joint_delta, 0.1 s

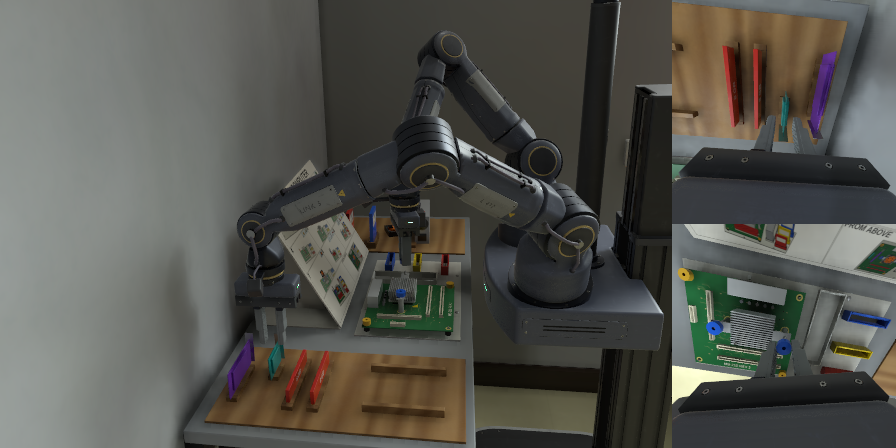R joints -14 42 24 114 -45 49 -124, 359 -10 92, 0 0 -100, 26 -97 0, 21. L joints 24 49 19 69 -38 65 -85, 578 345 83, 0 -1 -100, 100 -2 0, 24. Torso joints 498. Base. Camera 257 1326 679, 18 -92 -35, -98 -17 -5

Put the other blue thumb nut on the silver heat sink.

R498505496503494492506495
